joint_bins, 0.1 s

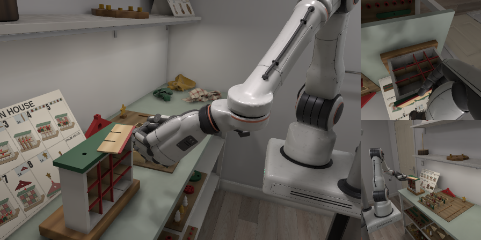R joints -64 13 118 -96 62 -23, 509 346 1117, 86 -51 -9, 30 62 -72, 23, tips 21 35 177, 22 97 178, 9 62 105, -14 57 94, -30 56 84. Torso joints 568. Base. Camera 232 948 1427, 27 -88 -38, -94 -32 7

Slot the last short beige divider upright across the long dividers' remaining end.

129 124 137 124 116 105 43 128 128 128 128 128 128 128 128 128 128 128 128 128 128 128 128 128 128 128
